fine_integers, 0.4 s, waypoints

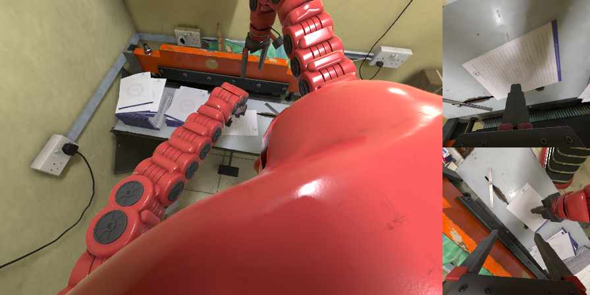R 540 -467 259, 0 0 -100, 0 100 0, 80. L 502 -388 59, 21 -30 -93, 82 58 0, 0. Camera 135 -39 734, 36 -24 -90, -56 -83 0
53984,-46658,25947,3,-31407,-31,8000,50189,-38779,5895,12858,24847,-2474,0

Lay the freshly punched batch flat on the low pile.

53959,-46647,25956,-1,-31409,-18,8000,50629,-39045,1357,12901,24746,-2487,0
